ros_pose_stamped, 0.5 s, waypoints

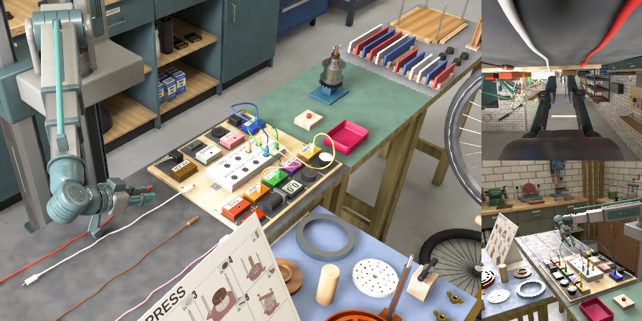R 578 -149 45, 2 88 -47, -100 3 0, 20. Camera 1369 -743 960, -49 60 -63, 75 66 5
pose: {position: {x: 0.5783, y: -0.1486, z: 0.0448}, orientation: {x: -0.599, y: 0.613, z: 0.358, w: 0.369}}
gripper: {position: 0.0200}

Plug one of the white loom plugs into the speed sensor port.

pose: {position: {x: 0.6123, y: -0.0775, z: 0.0557}, orientation: {x: -0.557, y: 0.642, z: 0.346, w: 0.398}}
gripper: {position: 0.0190}
